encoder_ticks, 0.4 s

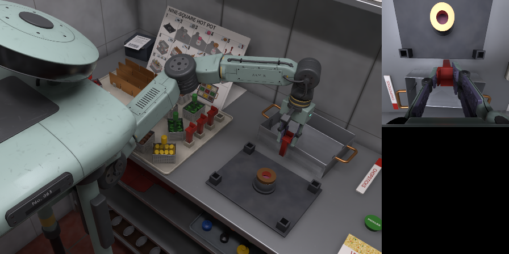R joints -6 108 85 73 -107 -100 -68, 725 -313 135, -1 0 -100, 2 100 0, 29. Torso joints 618. Base. Camera -165 -603 945, 59 45 -66, 64 -77 4
1974,3280,3018,2882,834,912,1273,29,618,0,0,2048

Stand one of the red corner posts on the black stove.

2179,3272,3057,2706,860,905,1256,21,618,0,0,2048
